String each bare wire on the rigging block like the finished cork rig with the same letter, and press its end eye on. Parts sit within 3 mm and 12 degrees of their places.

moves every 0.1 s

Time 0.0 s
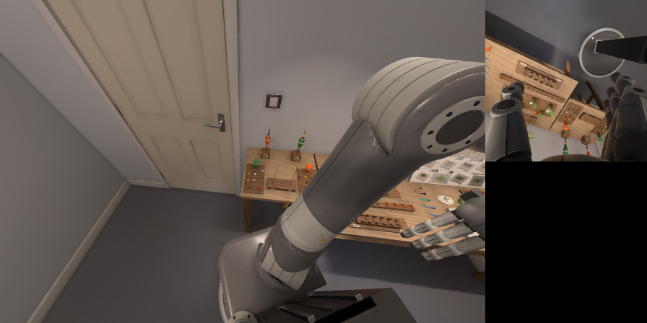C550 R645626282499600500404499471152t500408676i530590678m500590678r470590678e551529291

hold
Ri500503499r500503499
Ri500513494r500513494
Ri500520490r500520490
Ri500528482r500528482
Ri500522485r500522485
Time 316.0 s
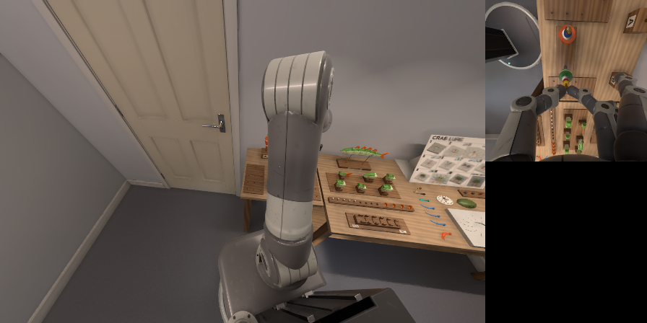C550 R570663376501600502514498599000t500488674i530596676m500512677r470595676e522535313

R499505498
R499505498
R499506498
Rt500523488r500499501
hold
hold
R499506498
hold
R499507498
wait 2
R499504499t500522489m500463478
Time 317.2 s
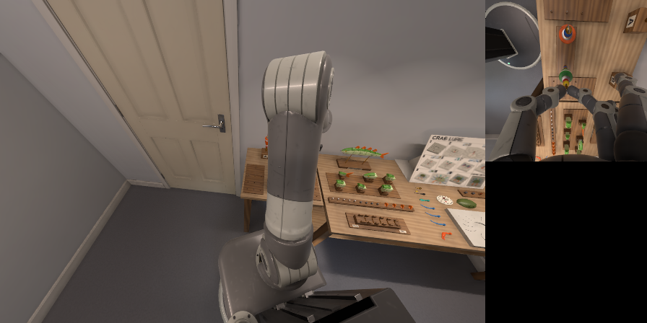C550 R570663376501600503514497599000t500488674i530596676m500512677r470594677e522535314

R499501499t500517492i500499500m500470484r500499500
R499500499t500512495m500478489
R499500500t500509497m500482492
R499499500t500507498i500499500m500485494
Rt500506498m500488495r500501500
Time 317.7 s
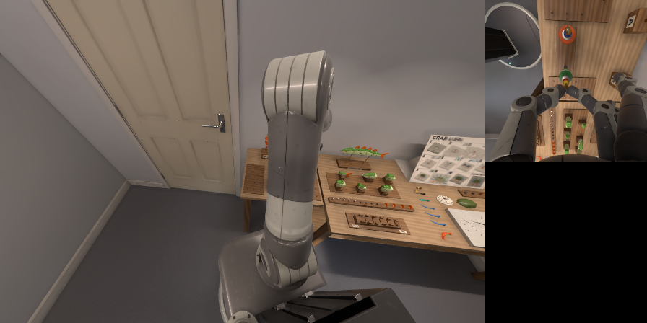C550 R570663376501600502514498599001t500487675i530594677m500511678r470593677e521535313

R499499499t500506498m500489496
R499498500t500505498i500501500m500491496
hold
R500500500t500503499m500493497
Ri500503498m500495498r500504498
Ri500505497r500506497
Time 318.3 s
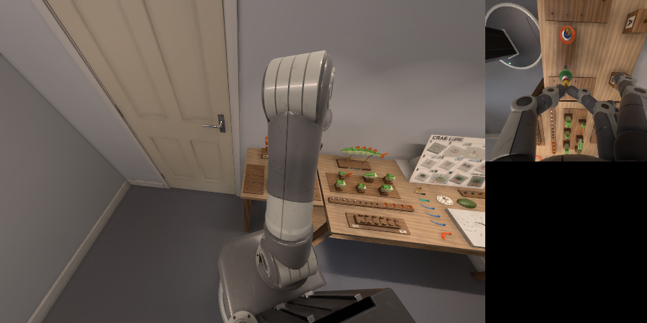C550 R570662376500600502514498599000t500487675i530595677m500511677r470594677e522534313

Ri500506497
R500500499r500504498
R501499499
R501498500
R500498500
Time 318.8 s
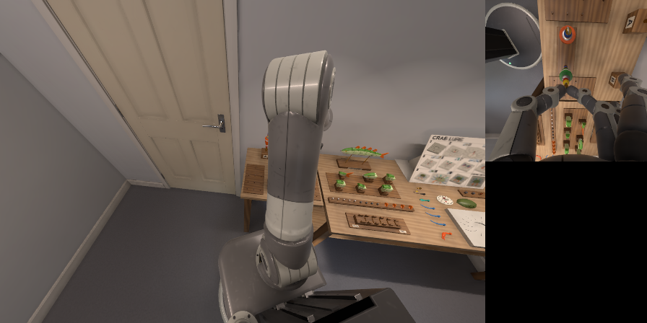C550 R570662376500600502514498599000t500488675i530601673m500510677r470600674e522534313

Rt500503499i500499500
Rr500499500
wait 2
Rt500501499m500498499
Rt500499500m500499500r500501500
Rt500498500m500502500
Rt500497500m500503500
Rt500496500m500504500
Rt500491500i500507496m500508500r500507496
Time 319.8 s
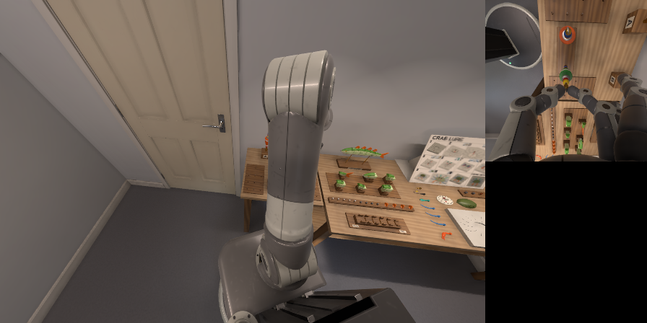C550 R570661376500600502514498599003t500486675i530600673m500512677r470601674e522534312

Rt500483501i500514492m500517501r500515491
Rt500476501i500515491m500524501r500516490
Rt500473501i500513491m500526501r500515489
Ri500511491r500510492
Ri500509493r500507494
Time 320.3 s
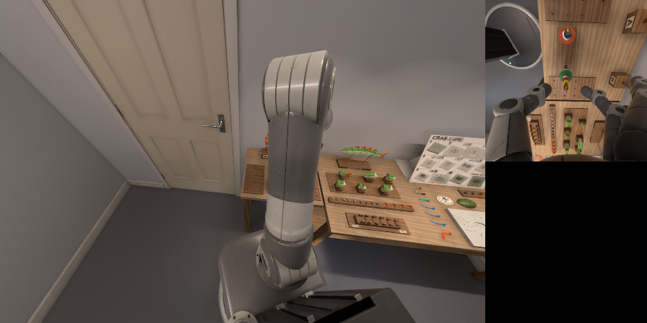C550 R570661376500600502514498599061t500458676i530618662m500541678r470620661e522534312

Rr500504496
Ri500503497r500503498
Ri500501499
Rm500501500
hold
hold
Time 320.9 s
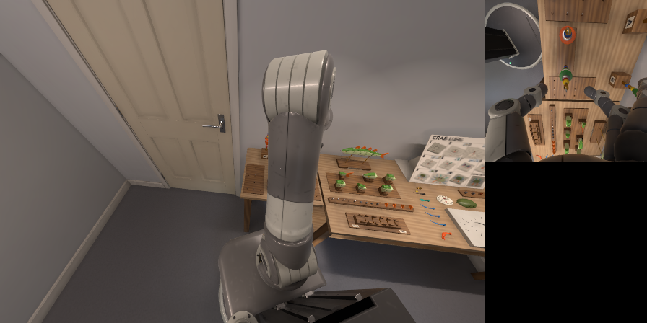C550 R570661376500600502514498599069t500453676i530624657m500545678r470625657e522534312

R500493500t500492500m500508500
R500485500500499500500t500483500m500516500
R500478498500497500500t500476500m500524500
R499474496500494500500t500474500m500527500
R499476494499488499500t500471499m500527499
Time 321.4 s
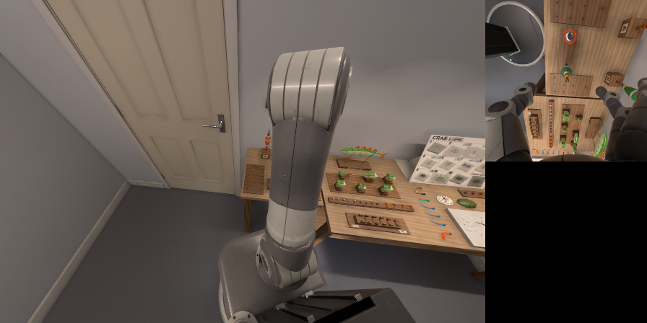C550 R570651375501600502507498600122t500428677i530624657m500573679r470625657e523531306

R498481492498484498500t500477500m500522499
R496489491499482498500t500486500
R493496491500482498500
R493499490500482498500t500496499
R493499489500483498500t500497499
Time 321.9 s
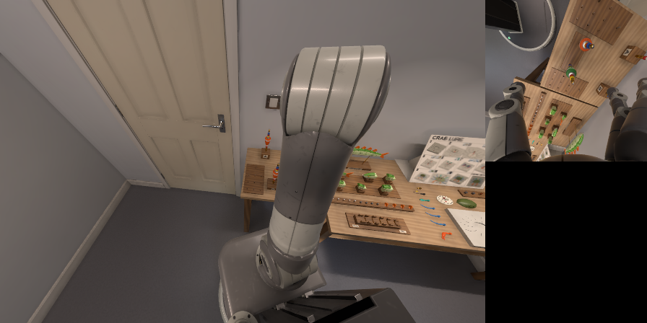C550 R568647371504600502476499597152t500409677i530624657m500591678r470625657e525527295

R493499489501483498500
R493499490501482498500
R494499490500482498500
R494499490500483498500
R493499490501483498500
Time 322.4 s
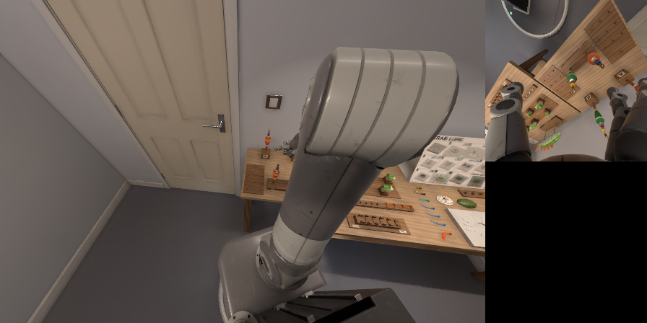C550 R564647364506600506442499581152t500407676i530624657m500591678r470625657e529525284

R492500488501482498500
R492501487502482498500
R493502487502483498500
R493503487502483498500
R492503487503483499500
